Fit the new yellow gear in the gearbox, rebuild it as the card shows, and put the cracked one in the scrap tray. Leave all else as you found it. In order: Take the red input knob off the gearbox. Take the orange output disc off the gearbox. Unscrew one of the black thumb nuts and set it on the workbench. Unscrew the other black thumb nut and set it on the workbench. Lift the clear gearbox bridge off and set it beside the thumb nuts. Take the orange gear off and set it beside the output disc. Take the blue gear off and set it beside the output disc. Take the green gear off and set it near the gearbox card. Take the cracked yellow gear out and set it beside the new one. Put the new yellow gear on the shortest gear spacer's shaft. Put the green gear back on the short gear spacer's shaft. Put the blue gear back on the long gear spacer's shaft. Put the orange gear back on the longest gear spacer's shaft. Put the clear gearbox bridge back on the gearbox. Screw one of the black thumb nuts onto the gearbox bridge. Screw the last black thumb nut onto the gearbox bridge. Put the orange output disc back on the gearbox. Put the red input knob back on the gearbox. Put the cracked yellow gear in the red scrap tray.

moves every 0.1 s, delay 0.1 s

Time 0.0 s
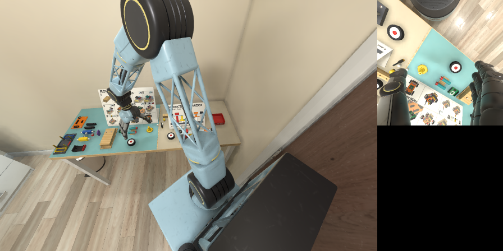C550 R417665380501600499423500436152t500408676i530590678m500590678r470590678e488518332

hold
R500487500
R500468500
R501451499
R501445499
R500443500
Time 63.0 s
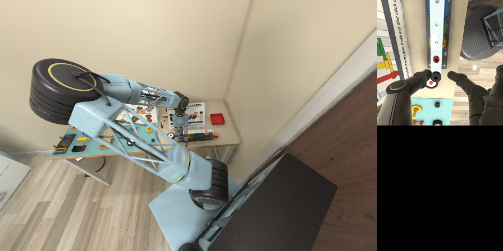C550 R488682385501600500508500400039t500466676i530625657m500528678r470624657e432546306

R494500468t500504499
R507500468t500508499
R520500473t500512498
R526500490t500510499
R524501507t500504499
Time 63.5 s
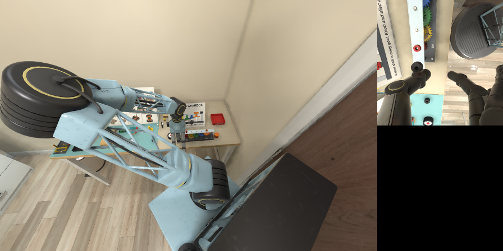C550 R489682372500600500510500400036t500469676i530625657m500528678r470624657e435541300

R515500521t500500501e500507528
R506499529t500498500
R494500528
R482500522
R486500516t500495501
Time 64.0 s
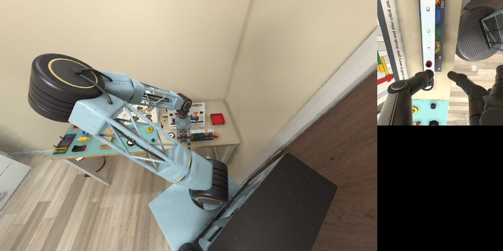C550 R493682384500600500508499400033t500471675i530625657m500528678r470624657e433545310

R502500510
R506501507
R493501503t500501500
R485501499t500501500
R491500499
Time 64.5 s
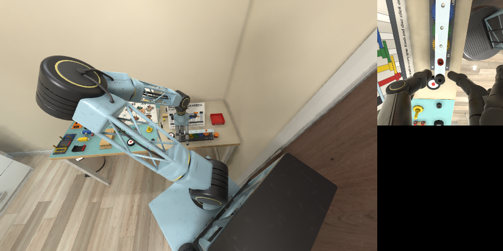C550 R490682388500600499509499400036t500469676i530625657m500528678r470624657e433546311

hold
hold
hold
R509499497
R516498495
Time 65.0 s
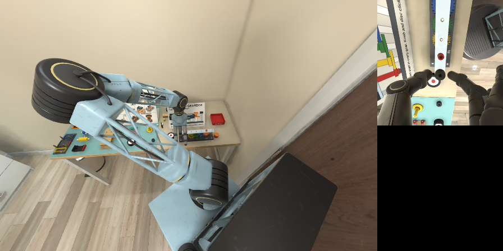C550 R489682388500600500509500400036t500469676i530625657m500528678r470624657e433546311

R505499496
R487500496e493504488
R478500490
R480500483
R489500473
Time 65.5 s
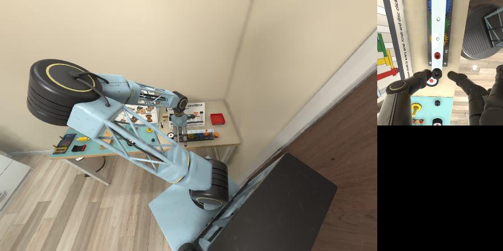C550 R487681384500600500509500400039t500466677i530625657m500528678r470624657e432546304

R499500467t500506499
R513500470t500510498
R523500481
R524501499t500503499
R521500514t500499500
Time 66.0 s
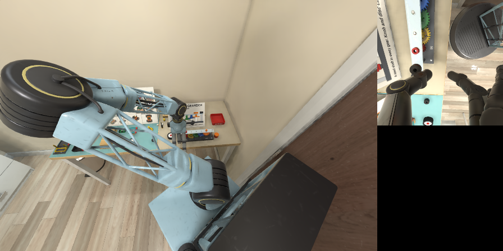C550 R490681372500600500509500400034t500471675i530625657m500528678r470624657e436541300

R512499525e498509528
R501499530
R488500526
R478500519
R473501502t500495502
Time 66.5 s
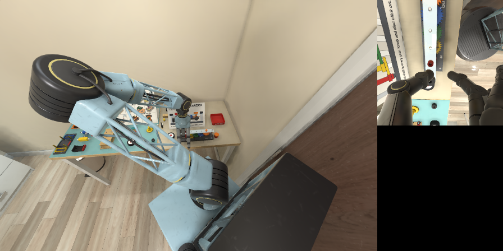C550 R492681384500600500508500400034t500471675i530625657m500528678r470624657e433545309

R475501487
R482500484
R488500489t500504499
R495501504t500505499
R503500517
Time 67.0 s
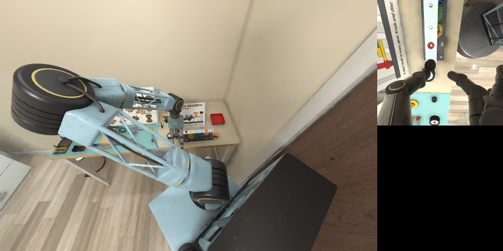C550 R482681381500600500509500400038t500467676i530625657m500528678r470624657e432546302

R513501519
R519501513
R515500506
hold
hold
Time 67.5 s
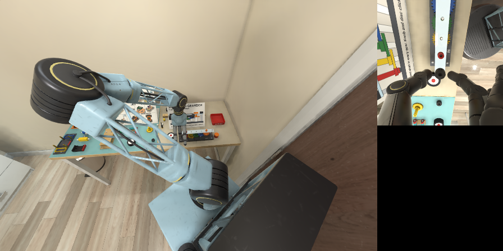C550 R488682388500600499509499400036t500469676i530625657m500528678r470624657e433546311

hold
hold
R510500497e500501503
R516500494
R505500495
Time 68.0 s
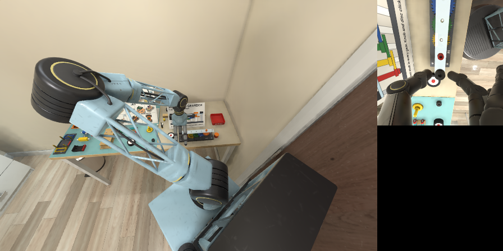C550 R491681387500600500509500400036t500469676i530625657m500528678r470624657e434546312

R487499495
R478500490
R480500483
R489500473
R499500467t500507498
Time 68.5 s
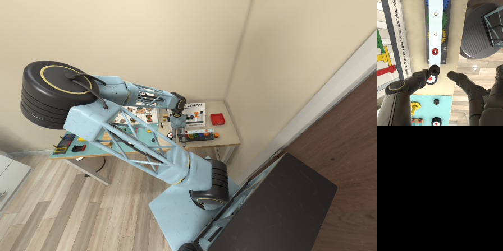C550 R484681382500600500509500400042t500463677i530625657m500528678r470624657e432544301

R513500471t500510498
R523500481t500508498
R524501499t500502500e505498516
R521500513
R511499525t500499500
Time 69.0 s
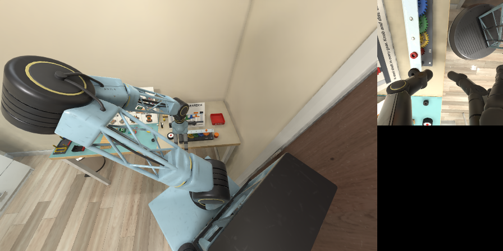C550 R492681373500600500509500400034t500470675i530625657m500528678r470624657e436541303

R501499531t500499500
R488500527
R480500521t500494502
R490501513t500494502
R506501509
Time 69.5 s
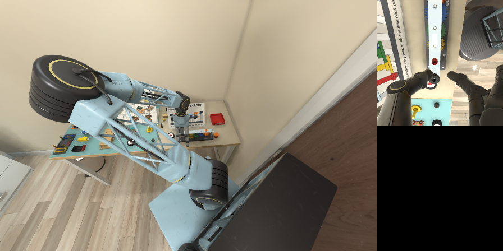C550 R490681386500600500508500400036t500469676i530625657m500528678r470624657e434545310

R503501506
R488501502t500501500
R485501498
hold
hold
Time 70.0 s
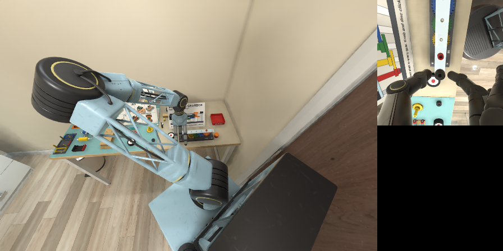C550 R489681388501600500509500400036t500469676i530625657m500528678r470624657e433546310

hold
hold
R500500501500519500500e488512498
R500500501500538500500
R498500500499544500500
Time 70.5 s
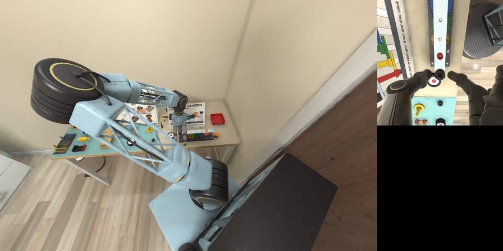C550 R488682388500600500490500400036t500469676i530625657m500528678r470624657e429551310

R500500500499544500500
R501500500500544500500e482525497
R500500500500543500500
R499500500499543500500
R500500501499543500500
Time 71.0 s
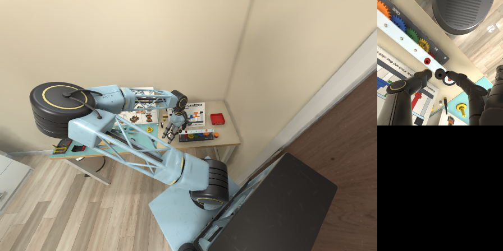C550 R488681388500600500420500440036t500469676i530625657m500528678r470624657e420562309

R500501501500543499500
R500500500500543499500e487523499
R500500500500543500500
R501500501500543500500
R501501500499542500500e491520503
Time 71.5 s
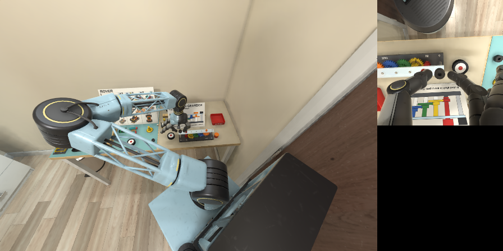C550 R488681388501600500401501516035t500469676i530625657m500528678r470624657e414574308

R500501500500542500500
R500500501500542500500
R501499500500541500500
R501500501500541500500e493519502
R500501500500542500500
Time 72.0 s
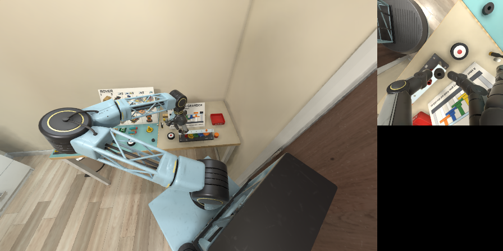C550 R488681388501600500442501581035t500469676i530625657m500528678r470624657e409584308

R501500500500542500500
R501500500500541501500
R501500500500541500500e496517503
R501500500499541500500
R500500500500541500500
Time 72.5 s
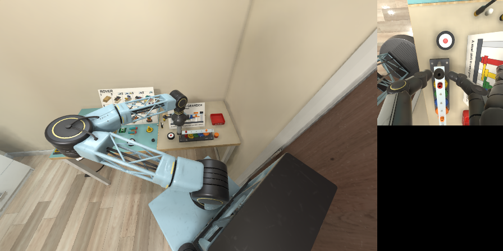C550 R488681388501600500516500599035t500469676i530625657m500528678r470624657e407592309

R501500500500542500500e496514501
R500500500500531500500
R500500500500514500500
hold
hold
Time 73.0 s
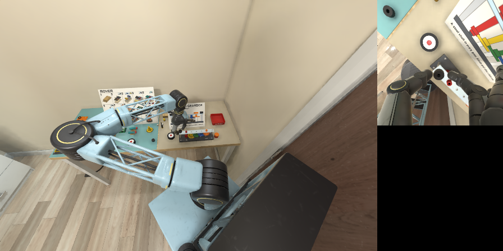C550 R489681388501600500563500578035t500469676i530625657m500528678r470624657e406597309

Rt500501500
R500500500500497500500t500504500m500497500
R500500499500494500500t500506500m500496500
R500500499500493500500m500496500
R500500499500493500500t500505500m500496500
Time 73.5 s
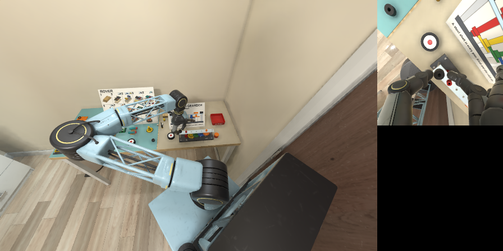C550 R488681388500600500558500581029t500473676i530625657m500525678r470624657e406596309

R500500500500493500500t500501500m500496501
R500500500500490500500m500496500e501500501
R500500501500478500500m500495500
R500500501500465500500m500498500
R500500500500459501500t500508498i500498502m500491497r500498502e504485500
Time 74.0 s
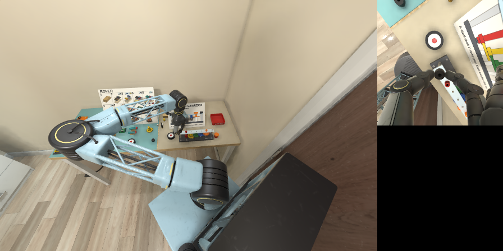C550 R488681388501600500533500594023t500474676i530625657m500520678r470624657e407592309

R500500500500458501500t500515495i500493506m500482492r500493506
R500500500500458500500t500519492i500493506m500474488
R500499500501459500500t500518493i500492506m500475489r500492506e505485498
R499499500501459500500t500518493i500492506r500492506
R499499500500458500500i500492506m500475489r500492506
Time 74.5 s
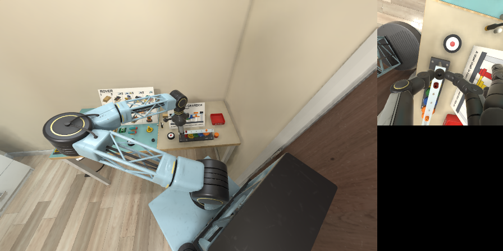C550 R488682388500600500457500591019t500477676i530616664m500519677r470616664e410584308

R500499500500458500500i500492505r500492505e506484499
R500499500500458500500i500492505r500492505
R499499500500458500500i500492505r500493504
R500499500500458500500i500492505r500492504
R500499499501458500500i500492504e508483498
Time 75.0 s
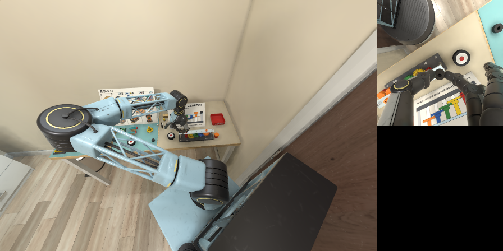C550 R488682388500600499406500534019t500477676i530604672m500519677r470604672e414574308

R500499499501458500500r500494503
R500499500500458500500i500496502r500494503
R500499499500458500500i500496501e511481500
R500499499500457500500
R500499499500457500500
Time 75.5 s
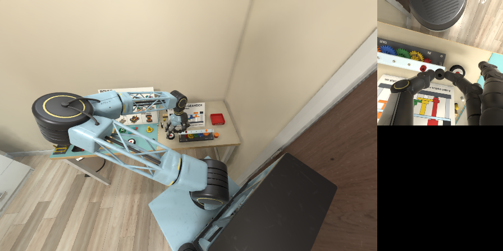C550 R488682388500600500410500457019t500477676i530595676m500519677r470595676e419564308

R500499499500457500500e514479500
R500499500501456500500
R500500500501456500500
R501500500500457500500e517479503
R501499500500457500500
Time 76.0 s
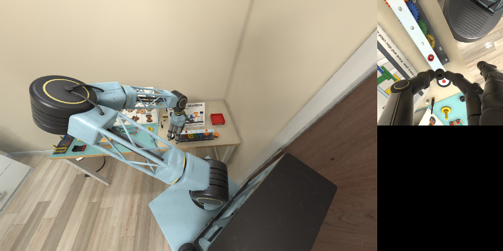C550 R488682387500600500470500405019t500477676i530594676m500519677r470595676e428552309

R500499500500456500500e519478503
R501499500500455501500
R500500500500455501500
R501500500501455500500e523479503
R501499500501454500500
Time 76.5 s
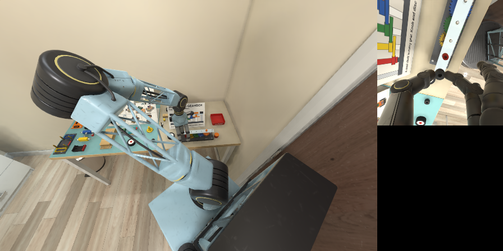C550 R488682387500600499551500414019t500477676i530594676m500519677r470595676e440539312

R500499500500454500500
R501499501500453500500
R501499500500452500500
R501499500500451500500e528481506
R500499501500451500500
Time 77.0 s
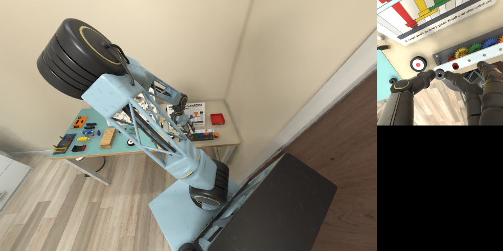C550 R489681388501600499599499485019t500477676i530594676m500519677r470595676e456528315

R500500501500451501500
R501498500500460501500
R501496500501479500500
R500495500
hold
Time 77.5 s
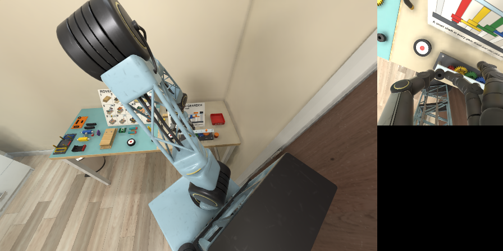C550 R489680388500600500588500548019t500477675i530594676m500519677r470595676e466522317

hold
hold
hold
R500494500
R500489500499503500500
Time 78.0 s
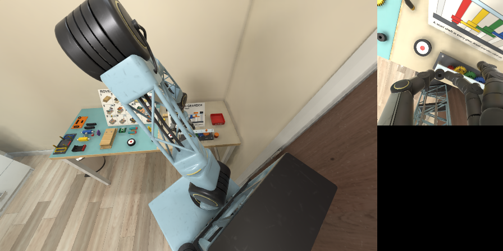C550 R489679388501600500588500548019t500477675i530594676m500519677r470595676e466521316

R500491499499518500500e490503490
R500497499500533500500e478510492
R499500499500541500500
R499500499500540500500
R497499498500528500500
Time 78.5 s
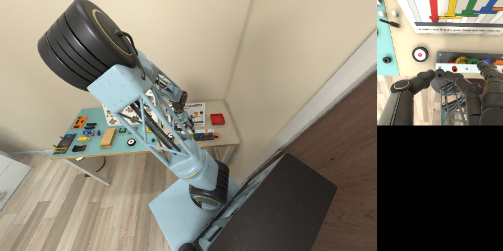C550 R488677388500600500600500494019t500477675i530594676m500519677r470595676e457526312

R492499495500515500500
R484502491500508500500
R478509488500507500500e483509485
R473520485500507500500e478514490
R472530485500507500500e477517496
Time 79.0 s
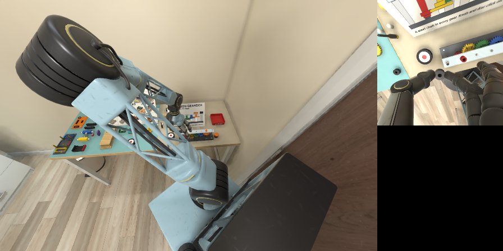C550 R479681382500600500596500473019t500477675i530594676m500519677r470595676e448530305

R473539485500508500500e476521503
R475542486500508500500
R482536489500507500500
R489526493500507501500
R495516497500505501500
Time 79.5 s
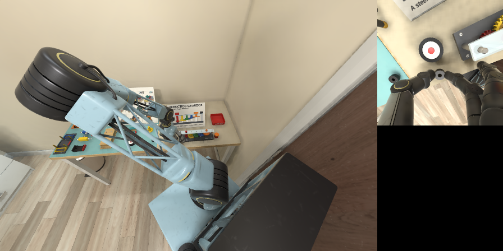C550 R468700376501600500591499460019t500477675i530594676m500519677r470595676e437542308

R498509499
R500504500
hold
hold
hold
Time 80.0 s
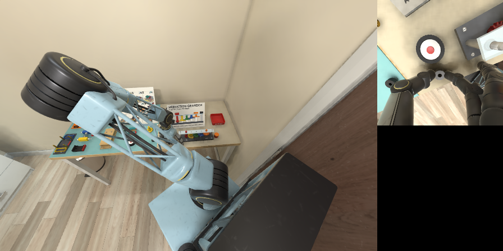C550 R468702376501600500591499458019t500477675i530594676m500519677r470595676e436543310

R500500500t500509497m500487495
Rt500501500m500499500
Rt500499500m500501500
hold
Rt500499500
R500499500500501500500t500499500i500502499m500500499r500502499
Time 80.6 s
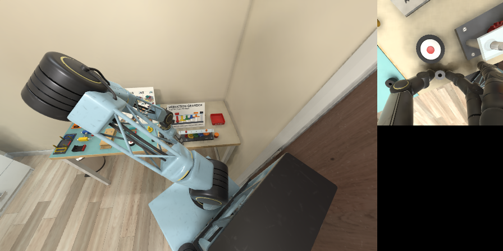C550 R468702376500600500591499458024t500475676i530594676m500522678r470595676e436543310

R500494500t500495500i500506498m500505500r500505497
R500487500t500490500i500517491m500510500r500517491
R501477500t500492500i500518490r500517490
R501472500t500496500i500516490m500505500r500516490
R500481500i500513491m500501500r500514489
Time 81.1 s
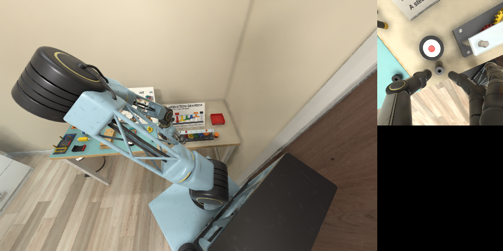C550 R468693376500600500590500457041t500467676i530613666m500531678r470613667e440537304

R500493500i500511492r500511491
Rr500507494
Ri500504497r500504497
Rt500498500i500496503m500502500r500493506
Ri500491508r500491508
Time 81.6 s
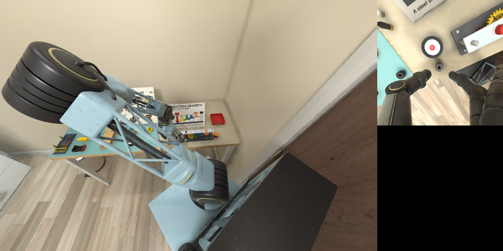C550 R468692376500600500590500457041t500467676i530622659m500531678r470623659e441536302

Rt500499500i500491508r500491508
Ri500492506r500490507
Ri500490507r500490507
Ri500490507r500490507
Ri500490506r500490506
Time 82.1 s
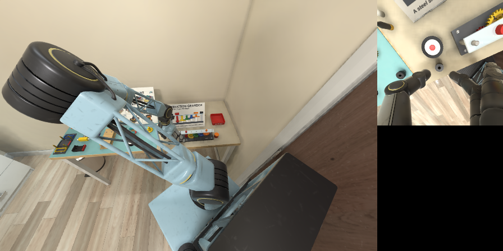C550 R468692376500600500590500457044t500465676i530606672m500533678r470607671e441536303

Ri500490506r500490506
Ri500489506r500489506
Ri500489505r500489505
Ri500489505r500489505
Ri500489505r500489505
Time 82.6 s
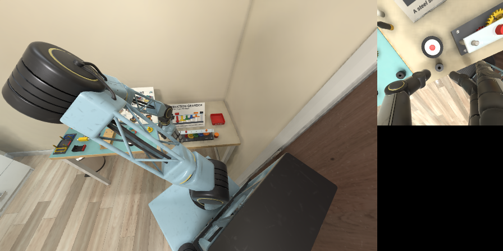C550 R468692376500600500590500457044t500465676i530589680m500533678r470591679e441536303

Ri500489504r500489504
Ri500493503r500489504
R503495501500505500500i500497501r500492503
R508490502500510500500i500498500r500492502e498501494
R514486504500512499500i500504498r500496501e499500495
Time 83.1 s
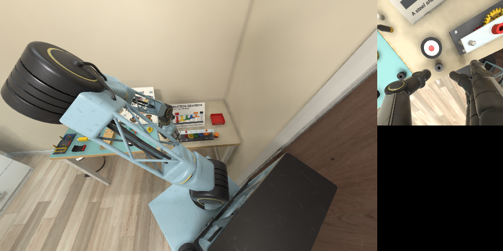C550 R469689376500600500587500451044t500466676i530578685m500533678r470576685e440536301

R519484506499513499500i500505498e502498499
R523481507499513500500i500505498r500497500e505496501
R526480508499513500500i500505498
R526481507499512499500r500496500
R525482508500512499500i500505498r500495501
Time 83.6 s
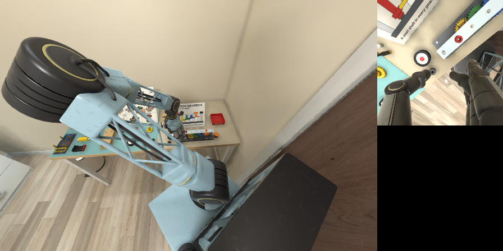C550 R481679380501600499573498432044t500465676i530576686m500533678r470570686e443534302

R525484508500513499500r500495501
R525487508499513499500r500495501
R525492508499512499500i500505498r500497500
R525497508499512499500r500498500
R525502507499513499500i500505499r500498500
